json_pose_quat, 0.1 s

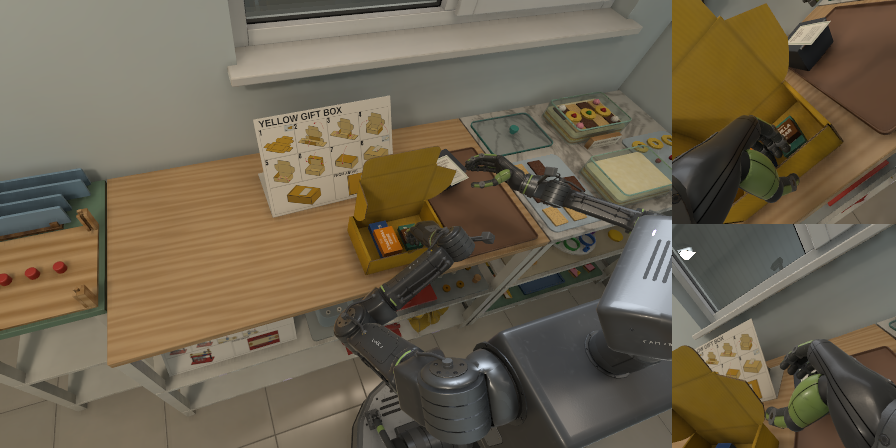R 584 -209 180, 26 90 -34, 96 -22 17, 56, tips 15 11 125, 21 83 125, 4 83 125, -13 83 121, -28 85 109. L 441 -12 73, 1 0 -100, -99 12 -1, 31, tips 15 -23 124, 21 -69 125, 4 -70 125, -12 -70 122, -27 -73 109. Base. Camera -2 466 980, 53 -24 -82, -31 -95 7
{"right": {"position": [0.584, -0.209, 0.180], "rotation": [0.302, -0.609, -0.549, -0.487], "gripper": 0.056, "thumb": [0.015, 0.011, 0.125], "index": [0.021, 0.083, 0.125], "middle": [0.004, 0.083, 0.125], "ring": [-0.013, 0.083, 0.121], "little": [-0.028, 0.085, 0.109]}, "left": {"position": [0.441, -0.012, 0.073], "rotation": [0.004, -0.664, 0.748, -0.001], "gripper": 0.031, "thumb": [0.015, -0.023, 0.124], "index": [0.021, -0.069, 0.125], "middle": [0.004, -0.070, 0.125], "ring": [-0.012, -0.070, 0.122], "little": [-0.027, -0.073, 0.109]}, "base": [0.000, 0.000, 0.000]}

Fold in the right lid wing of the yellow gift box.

{"right": {"position": [0.604, -0.216, 0.188], "rotation": [0.391, -0.603, -0.494, -0.489]}, "left": {"position": [0.442, -0.012, 0.061]}}
